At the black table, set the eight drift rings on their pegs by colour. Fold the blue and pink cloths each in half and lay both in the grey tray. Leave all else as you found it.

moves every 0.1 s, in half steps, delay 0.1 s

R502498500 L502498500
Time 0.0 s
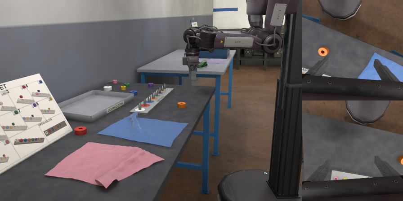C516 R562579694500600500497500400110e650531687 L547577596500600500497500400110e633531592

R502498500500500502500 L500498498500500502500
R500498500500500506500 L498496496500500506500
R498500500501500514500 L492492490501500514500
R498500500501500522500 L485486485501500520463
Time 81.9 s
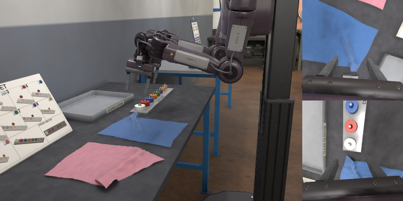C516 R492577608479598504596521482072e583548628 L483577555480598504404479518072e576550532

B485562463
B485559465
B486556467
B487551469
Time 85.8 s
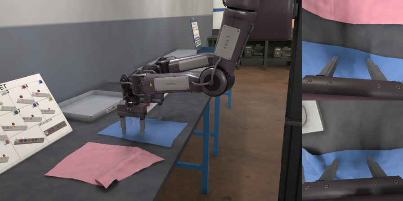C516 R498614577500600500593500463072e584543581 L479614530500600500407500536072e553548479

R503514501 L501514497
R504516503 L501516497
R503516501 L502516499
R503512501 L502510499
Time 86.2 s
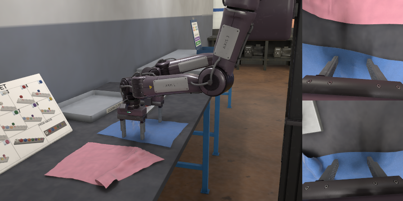C516 R498618577500600500593500463072e584543582 L479618530500600500407500536072e552548478

R503512501500500500490 L504512498502500499490
R504512498 L504514498501500497490
R504512498500500500490 L503514501499500498490
R503512496 L505514502
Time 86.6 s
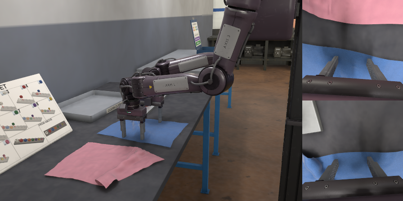C516 R498618577500600500593500463072e583542583 L479618530500600500407500536072e551548479

R500512496500500500490
R500512496498500501490 L505514502500500500490
R502512495498500501490 L506514504502500499490
R502512495498500501490 L505514502502500499490
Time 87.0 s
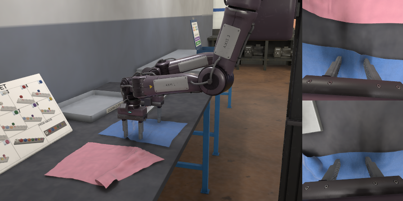C516 R498618577500600500593500463063e582542583 L479618530499600500407500536055e551548479

L503514501502500499490
R501512497500500500490 L504514500500500500490
R501512497500500500490 L504514500500500500490
R502512499498500501490 L504512498501500497490
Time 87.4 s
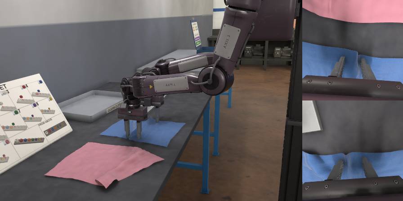C516 R498618577500600501593500463046e582542583 L480618531499600500407500536039e551548479

R504510498498500501490 L502512499501500497490
R504510498500500500490 L504510498500500500490
R504508498500500500490 L505508497500500500490
R504506498500500500490 L507508497499500498490
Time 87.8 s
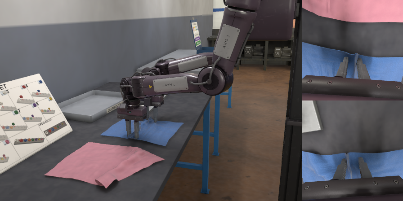C516 R497618577500600501593500463028e582542582 L479618531499600500407499536020e551548479

R504506500500500500490 L506506495499500498490
R506506499498500501490 L506506495500500500494
R506506499498500501490 L505506496500500500495
R506506499500500500493
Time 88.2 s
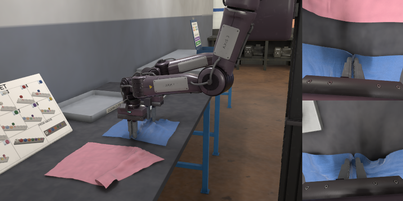C516 R497618577500600500593500463013e583542582 L479618531499600500407499537004e551548479

R506506499500500500493
R505502497499500498495 L503502496
R505496497499500498495 L505496496
R504488498 L503486496
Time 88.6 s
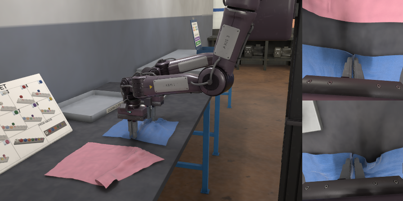C516 R497617577500600500593500463009e583542582 L479618531500600500407499537004e552548479

R504478498 L504478498
R504478500 L504478498
R503482501 L504482498
R503490501 L502490499
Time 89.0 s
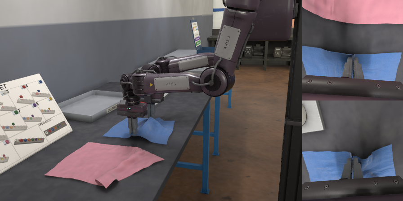C516 R498614577500600500593500463004e584543581 L480614530500600500407500537004e553548479

hold
hold
hold
R502490499502500504500 L503490501501500502500
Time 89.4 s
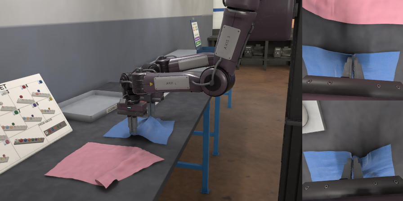C516 R498613577500600500593500463004e584543581 L479613530500600500407500537004e553548479

R502478499503500507500 L503478501503500505500
R504462500506500513500 L504460498506500513500
R503444501507500519500 L501444497507500519500
R497430504508500523500 L496430500508500523500
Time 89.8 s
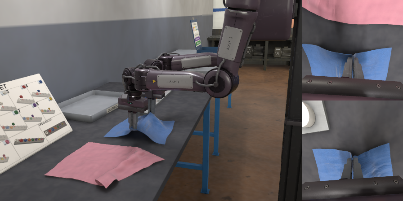C516 R498608577495600502593506463004e588545581 L479608530495600503407494537004e556549477

R489422505509500524500 L488420503510500526500
R478416510510500526500 L479416508510500526500
R473414513511500524500 L471416509509500524500
R469414514511500524500 L466414512508500523500
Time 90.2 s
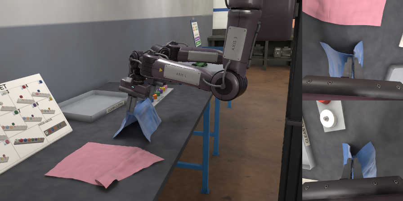C516 R495591578476597509590526465004e594547584 L477591531476597510410474535004e560550471

R470414516508500523500 L466414512508500523500
R473420513508500521500 L472420511508500523500
R476432511507500519500 L477432508507500519500
R486452507506500513500 L485452505506500513500
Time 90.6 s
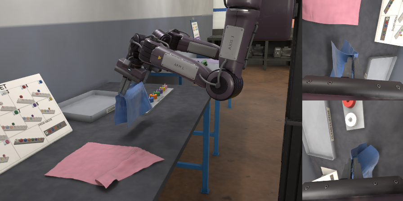C516 R487571581458589516583545467004e593545589 L469571534458589517417455533004e556550469

R492470506503500507500 L491470504503500507500
R497488504502500504500 L496486502
R501496502
hold
